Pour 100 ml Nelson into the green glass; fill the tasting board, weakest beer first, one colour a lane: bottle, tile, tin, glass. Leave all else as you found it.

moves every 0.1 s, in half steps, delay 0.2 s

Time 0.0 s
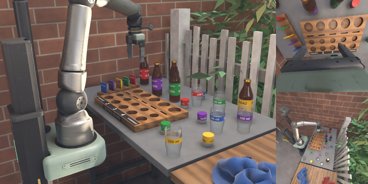C518 R493575596500600500549500413110e446500521

hold
R503490499
R507476499501500498500
R519458497506500491500
R533440494512500481500
R549442490515500474500
R568460486516500472500
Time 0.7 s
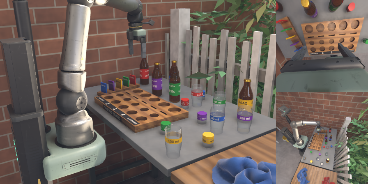C518 R496568596505600503549500413110e445499520

R577492485516500470500
R573522484516500470500
R562544486516500472500
R554554489514500475500
R540546492509500484500
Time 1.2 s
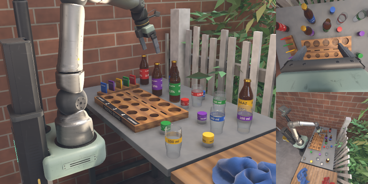C518 R514565592531593518549500413110e440497512

R526532495506500491500
R512518498
hold
hold
R501500498
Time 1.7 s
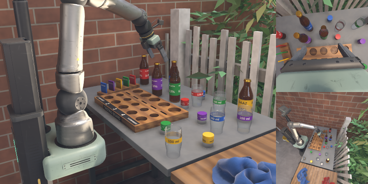C518 R522574590541588524549500413110e441497511

hold
R500500500
hold
hold
R500498500
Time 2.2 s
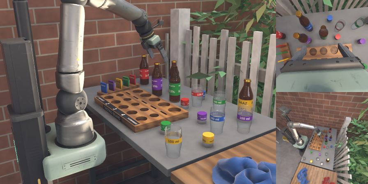C518 R522574590541588523549500413110e441497511

R497484503501502498500
R493474508501506496500
R483482517504514491500
R475498525507520483481
R477520521508524480500
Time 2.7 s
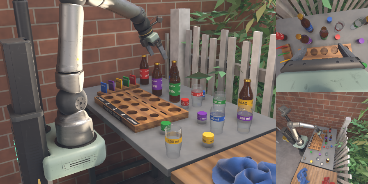C518 R521570591544587523546500411110e440497510

R487540512509526478477
R495552507507526477500
R500554504506526479500
R506554502506524481500
R508550501505520483500
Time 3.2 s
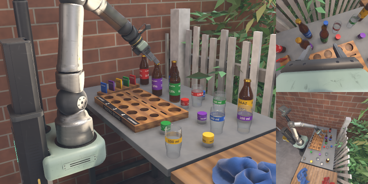C518 R517579595564575516525499403076e439497513

R511540500503512488500
R511528500
R509514499501502498500
hold
R500500500
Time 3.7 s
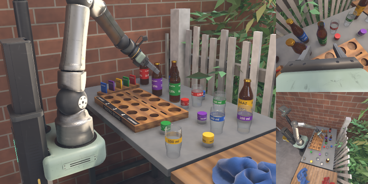C518 R519590596574567509513500401076e443500523

hold
hold
hold
R512510503
R526522504
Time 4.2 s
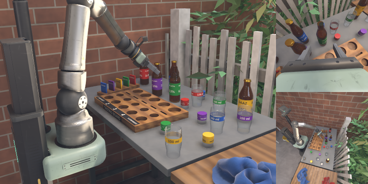C518 R520590596574567509512500401076e443500523

R541536505
R549544507
R555550507
R555548507
R549544507
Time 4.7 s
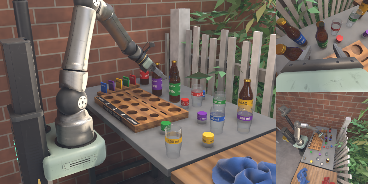C518 R529599597574567509512500401076e449503530

R543540504
R537534504
R532528502
R525522503
R518516503
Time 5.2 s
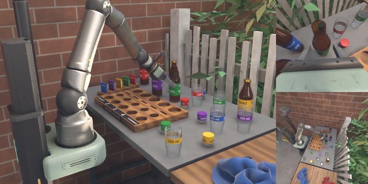C518 R541609598574567509512500401076e458509540

R510510502
hold
hold
R500498500500500500472
hold
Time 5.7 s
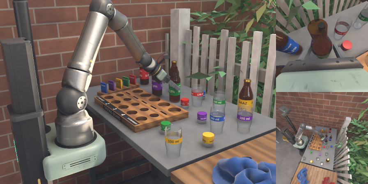C518 R545613599574567509512500401076e461511543

hold
hold
hold
hold
R500488500
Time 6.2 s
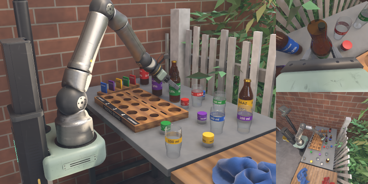C518 R545613599574567509512500401057e461511543

R501476496501500503500
R506460485503498508500
R510454474505498515500
R511454468506498522500
R509462467508496529500
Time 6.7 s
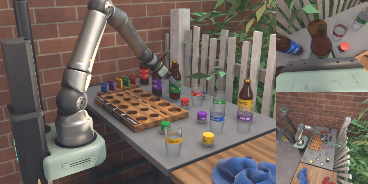C518 R546607597571570510513502401058e460509539

R511468466510496534500
R512472464512496535500
R513480462512496535500
R513488458512496535500
R515496457511496537500
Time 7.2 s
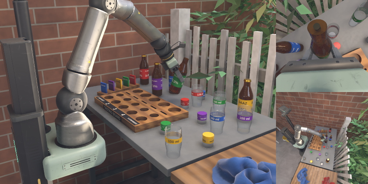C518 R549599587547586519513515402058e464505522

R515500457513496537500
R517504457514496536500
R517506457514496536500
R516508459514496536500
R516510459514496536500
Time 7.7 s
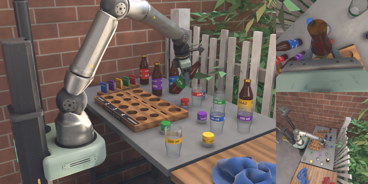C518 R553598575515594531510530405058e476508509

R517512457512498535500
R519512458512498530500
R519512458509498525500
R521514459506500517500e540536471
R516516472503500510500
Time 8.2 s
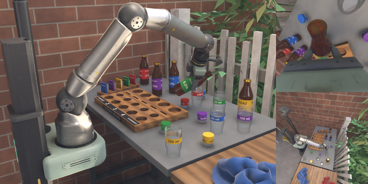C518 R558601564485589542501543410058e491517499

R508514486
R501506496
hold
hold
hold
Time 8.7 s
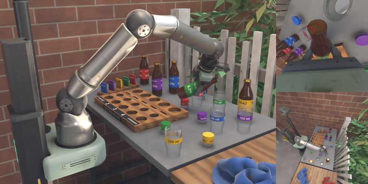C518 R561605559479587544498545411058e497523495

hold
hold
hold
hold
hold
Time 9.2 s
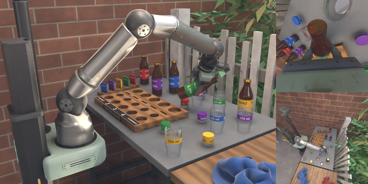C518 R561605559479587544498545410058e497523495

hold
hold
hold
R496502499504500510500
R494506500507500520500
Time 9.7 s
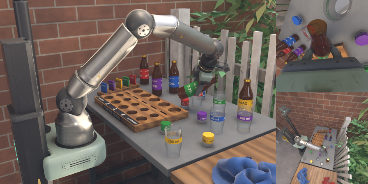C518 R561605559479587544498545410058e497523495

R496510500507500524500
R495508502506500524500
R496502500506500522500
R496494500506500522500
R496490500505500519500
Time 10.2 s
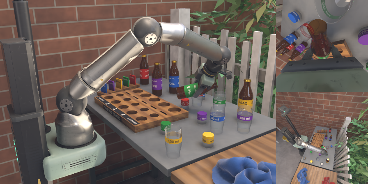C518 R559607559464580548490548413058e503529494

R497490501505500515500
R500492500503500510500
hold
hold
R498498499502500501500
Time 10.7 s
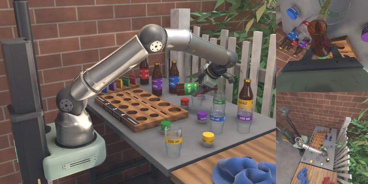C518 R559605559453572551483549415058e508535493

R498498499501500503500
hold
R500496500501500503500
hold
R500498500501500503500
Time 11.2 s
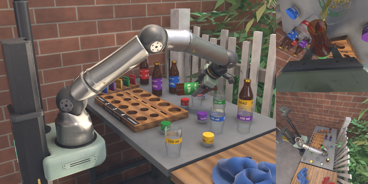C518 R559605559453572551483549415058e508536493

R500498500
hold
R500496500501500503500
hold
hold
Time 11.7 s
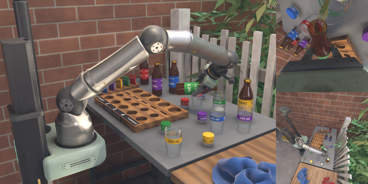C518 R559605559452571552482550415058e509536493

R500496500501500503500
R501496498
hold
R498496499
R500496500501500503500
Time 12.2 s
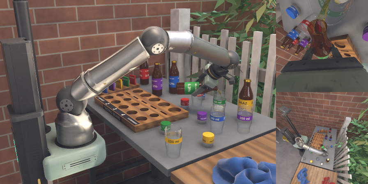C518 R559605559450569552481550416058e509537493

hold
hold
R498496499499500502500
hold
R500496500501500503500
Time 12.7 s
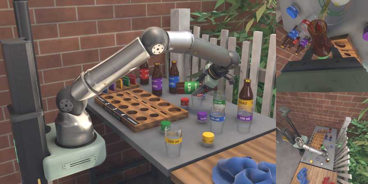C518 R559604559449569552480550416058e509538493

hold
R500498500501500503500
hold
R500496500501500503500
hold
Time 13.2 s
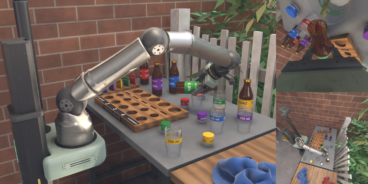C518 R559604559448567553480550416057e510538493

hold
R501496498501500503500
hold
hold
R499496502501500503500
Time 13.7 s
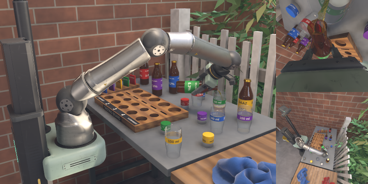C518 R559603559447566553479550416057e510539493

hold
R500498500
R500496500499500502500
hold
R500496500501500503500
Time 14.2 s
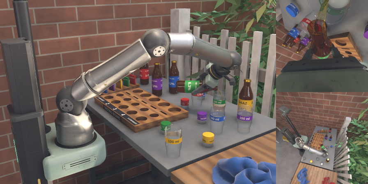C518 R559603559446565553478550416057e511539493

hold
R501498498501500503500
R498498499500500500500
R500506500499500493500
R501514498496500483500
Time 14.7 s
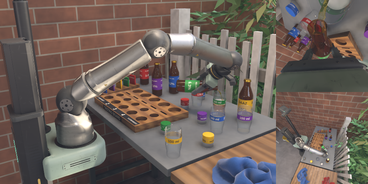C518 R559603559445564553477550416057e511540493

R503518499493500474500
R503516499491500468500
R503508499493500476500
R503502497496500483500
hold
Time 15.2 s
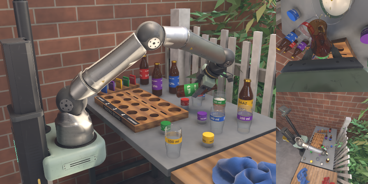C518 R559607559460577549488549414057e506533494

R501498498499500497500
R500498500
hold
hold
hold
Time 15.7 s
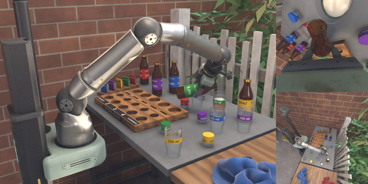C518 R559607559465580548490548413057e503530494

R500496500
R498486506
R494474510499500497500
R489466523494502487500
R486466535490502477500
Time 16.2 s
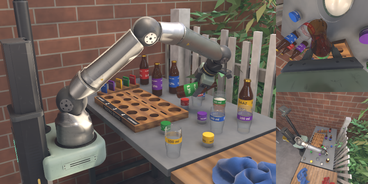C518 R559605560465580548491548413057e503529494

R485472537488500471500
R489480534487502469500
R489484532487502467500
R489488534487504467500
R489492534487504467500
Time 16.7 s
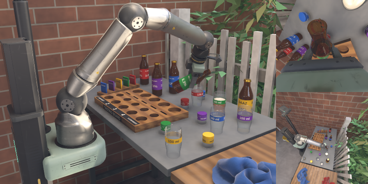C518 R556599568484590540499541409057e491518501

R489496534487504467500
R489500534487504467500
R489506534485504466500
R489510534485504466500
R489512532487504467500
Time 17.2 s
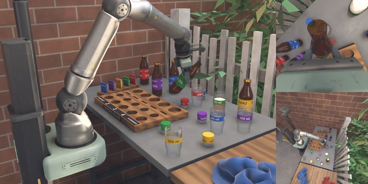C518 R553598578519594527507526404057e477509510

R490514530490504466500
R490514530490504466500
R487516532488506465500
R488516530488506465500
R486516531489506468500
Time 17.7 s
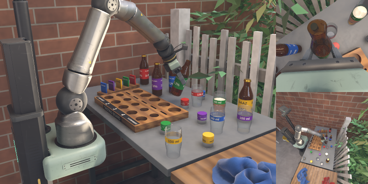C518 R551602586547587517510514401057e466506522

R486518531490506470500e476514561
R484520535493504474500e484518556
R484522535495502481500
R489522523497502490500
R494520509
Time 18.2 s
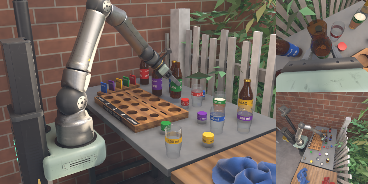C518 R546607596572569507508501400057e458509539

R498510499
hold
hold
R500498500
hold
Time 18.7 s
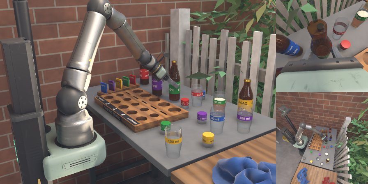C518 R545611599574567505507500400057e458511544

hold
hold
hold
hold
hold
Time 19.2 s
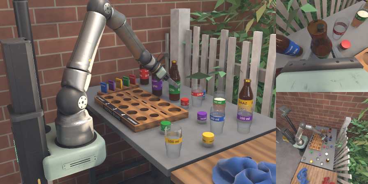C518 R545611599574567505507500400057e458511544

R500500500
R500502500
R500506500
R500508500
R500508500
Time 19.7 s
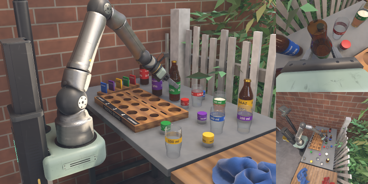C518 R545612599574567505507500400057e458511544

hold
R497500501
hold
hold
R500500500498500499510
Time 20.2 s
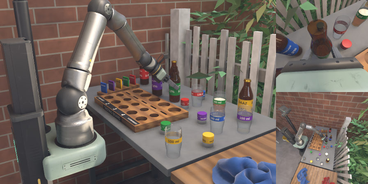C518 R545613599574567505507500400057e459512545

hold
hold
hold
hold
hold
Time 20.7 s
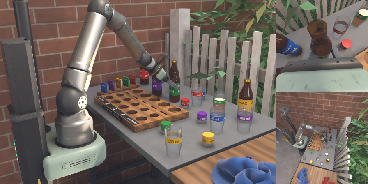C518 R545613599574567505507500400057e459512545

hold
R498500499
R494494498
R484484498
R465468497
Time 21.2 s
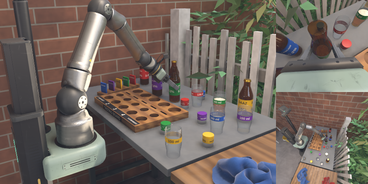C518 R545613599574567505507500400067e458512545

R443450497
R430440498
R422444506500498500500
R422450518501494503500
R420454539500488504500
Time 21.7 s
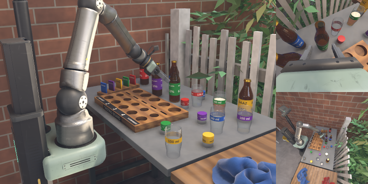C518 R533603598574567505507500400067e451506537

R427456559498482506500
R442458580497476507500
R457460593498472510493
R469464600498472510500
R476468603499472508495
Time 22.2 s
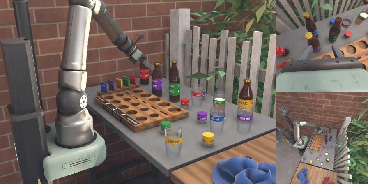C518 R513590611570570515521500402067e444502530

R482472605497472507500
R486476606497472507494
R491482608497472507500
R496486608497472507500
R498488609495472507500
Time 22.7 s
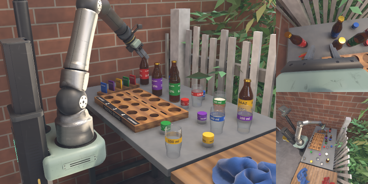C518 R506581639557576530546500411049e449507540

R499488610495474507500
R502486608496476505500
R503488600499482504500
R504492583499490502500
R504496560502494501500
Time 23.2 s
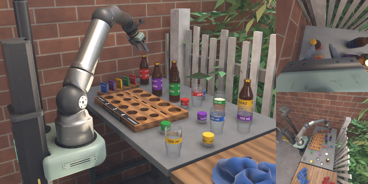C518 R506577672543582539568500426049e459522559

R502504533
R502508512
hold
hold
hold
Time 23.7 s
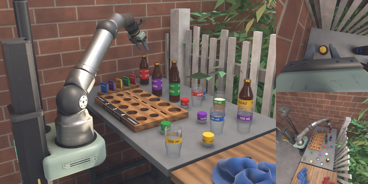C518 R506578683540582540570501429049e462536572

hold
hold
R500510500498500499500
R501524503
R501536503
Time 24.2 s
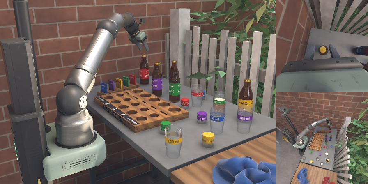C518 R507578683540582541570501429049e462536571

R500538500501502498500
R500536500
R499532502500500500500
R502526501
R501520498
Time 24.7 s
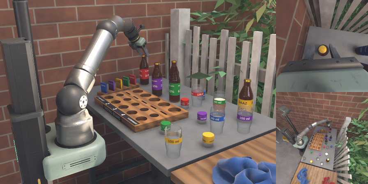C518 R507587683542582540570499428049e462536572

hold
R500502500
hold
R499500502500500500471
hold
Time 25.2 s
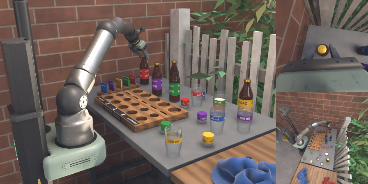C518 R507591683541582540570500428049e462536572

R500502500
hold
hold
hold
R499490497
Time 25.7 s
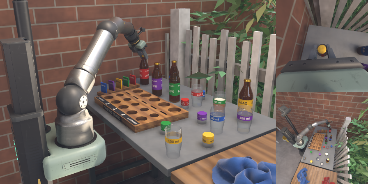C518 R507591683541582540570500428030e462536572

R500476489
R501456464500502500500e503460465
R504444437500506500500e500436442
R503438417501510498500e489424429
R498444409500514500500
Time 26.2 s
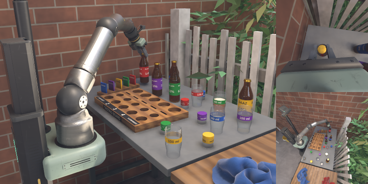C518 R507585678542582539569499428030e462533569

R491456399500516500500
R483472396500516500500
R473488395500516500500
R470504398500516500500
R468510397500514500500
